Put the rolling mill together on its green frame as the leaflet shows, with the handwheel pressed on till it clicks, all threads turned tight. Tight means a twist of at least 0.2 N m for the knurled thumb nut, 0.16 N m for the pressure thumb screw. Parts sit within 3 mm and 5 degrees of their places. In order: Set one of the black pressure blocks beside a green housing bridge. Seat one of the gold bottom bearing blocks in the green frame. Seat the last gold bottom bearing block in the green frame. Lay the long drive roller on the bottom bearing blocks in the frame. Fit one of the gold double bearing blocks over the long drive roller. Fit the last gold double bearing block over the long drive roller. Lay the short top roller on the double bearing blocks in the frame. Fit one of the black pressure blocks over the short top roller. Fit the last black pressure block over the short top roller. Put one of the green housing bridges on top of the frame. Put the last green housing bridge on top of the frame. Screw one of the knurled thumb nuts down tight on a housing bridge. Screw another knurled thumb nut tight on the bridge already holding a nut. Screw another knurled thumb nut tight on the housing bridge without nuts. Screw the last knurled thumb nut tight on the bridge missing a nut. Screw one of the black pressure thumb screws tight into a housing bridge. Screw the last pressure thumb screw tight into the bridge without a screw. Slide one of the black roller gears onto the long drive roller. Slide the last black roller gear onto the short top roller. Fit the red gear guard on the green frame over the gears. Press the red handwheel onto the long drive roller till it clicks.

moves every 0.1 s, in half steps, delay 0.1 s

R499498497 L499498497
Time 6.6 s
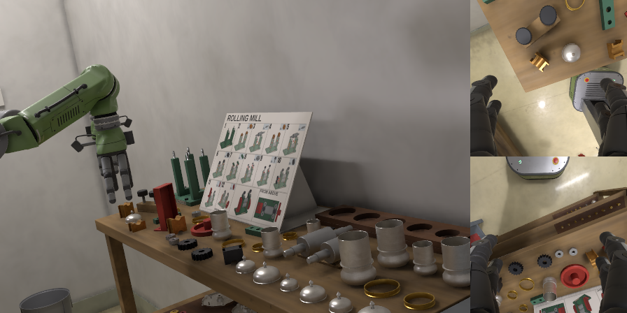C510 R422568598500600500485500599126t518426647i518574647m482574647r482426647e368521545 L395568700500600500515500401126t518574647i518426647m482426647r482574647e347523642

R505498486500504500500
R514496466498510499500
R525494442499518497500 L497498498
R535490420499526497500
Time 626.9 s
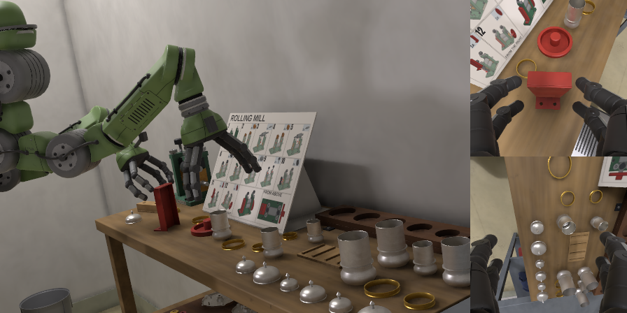C510 R485564554520598495584485552126t518426647i518574647m482574647r482426647e406539574 L434582653552579466446500416069t519542647i518458647m482458647r482542647e328554665

L497510501t500495500i500505500m500505500r500495500
Lt500495500m500505500
Lt500495500i500505500m500505500r500495500
Lt500495500i500505500m500505500r500495500
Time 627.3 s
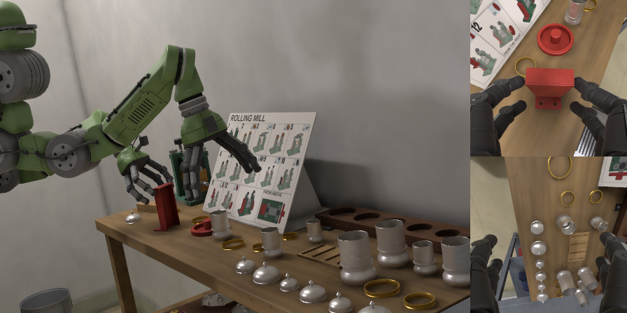C510 R485564554520598495584485552126t518426647i518574647m482574647r482426647e406539574 L434584653552579466446500416060t519537647i518462647m482462647r482538647e328555665

Lt500495500i500505500m500505500r500495500
Lt499500500i500501500m500505500r500495500
Lm500505500r500495500
Lm500505500r500495500
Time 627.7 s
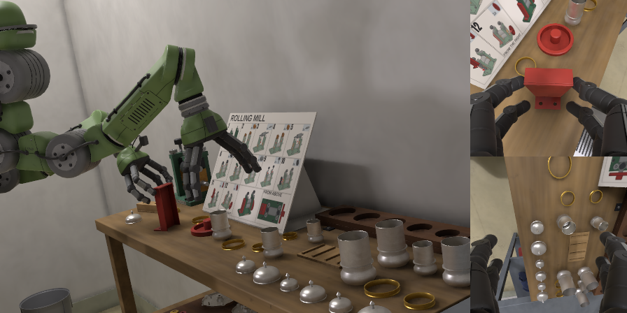C510 R485564554520598495584485552126t518426647i518574647m482574647r482426647e406539574 L434584653552579466446500416056t518536647i518464647m482468647r482532647e328555665

Lt500499500m500505500r500494500
Lm500505500r500494500
Lm500505500r500494500
Lm500505500r500494500
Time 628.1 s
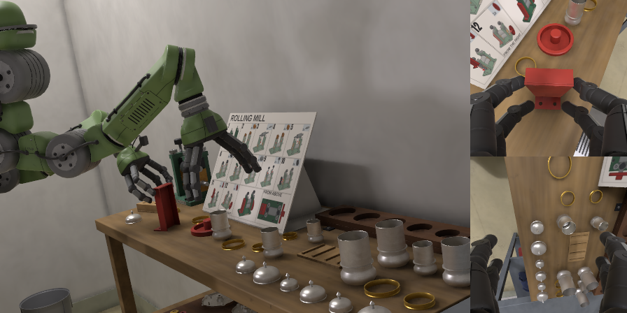C510 R485564554520598495584485552126t518426647i518574647m482574647r482426647e406539574 L434584653552579466446500416057t518536647i518464647m482474647r482525647e328555665

Lm500505500r500494500
Lm500505500r500494500
Lm500505500r500494500
Lm500505500r500494500
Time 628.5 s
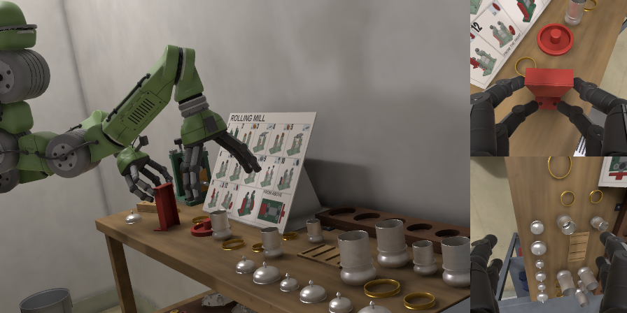C510 R485564554520598495584485552126t518426647i518574647m482574647r482426647e406539574 L434584653552579466446500416057t518536647i518464647m482480647r482519647e328555665

Lm500505500r500494500
Lm500505500r500494500
Lm500505500r500494500
Lm500505500r500494500
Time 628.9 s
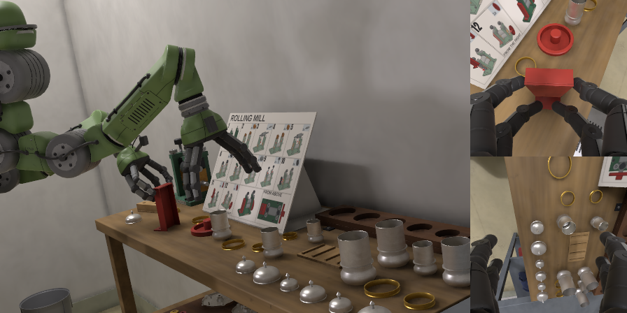C510 R485564554520598495584485552126t518426647i518574647m482574647r482426647e406539574 L434584653552579466446500416057t518536647i518464647m482485647r482512647e328555665

Lm500505500r500494500
Lm500505500r500495500
Lm500505500
Lm500505500
